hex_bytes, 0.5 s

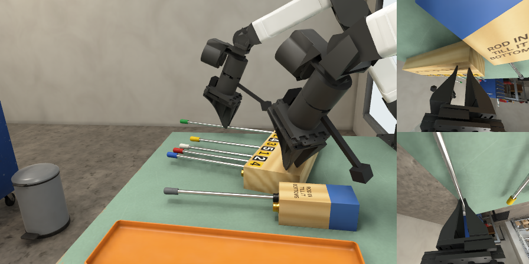R 68 294 901, -36 91 18, -47 -1 -88, 7. L 166 268 557, -23 79 57, -93 0 -38, 22. Camera 331, -2 33 94, 100 5 0

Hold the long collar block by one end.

84A7D777981B76A809FFF8078007FC80780C800B41
